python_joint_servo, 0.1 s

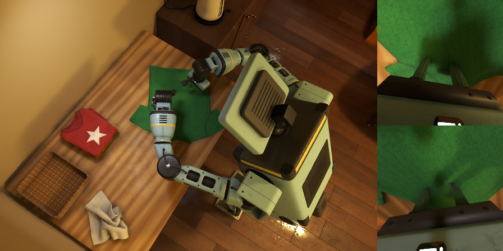R joints 113 27 -75 91 79 -100 -16, 559 -128 14, 0 -1 -100, 98 -22 0, 50. L joints 118 20 -81 75 82 -95 -48, 606 105 14, 0 0 -100, -98 21 0, 50. Torso joints 281. Base. Camera 273 606 1412, 13 -36 -92, -82 -56 10
right.servo_j([1.969, 0.476, -1.316, 1.589, 1.380, -1.738, -0.276])
right.gripper.move(0.050)
left.servo_j([2.052, 0.347, -1.407, 1.315, 1.428, -1.659, -0.834])
left.gripper.move(0.050)
torso.move(0.281)
base.move(0.000, 0.000, 0.000)

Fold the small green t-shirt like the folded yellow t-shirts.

right.servo_j([1.950, 0.486, -1.309, 1.636, 1.384, -1.750, -0.135])
left.servo_j([2.056, 0.311, -1.412, 1.239, 1.423, -1.649, -0.978])
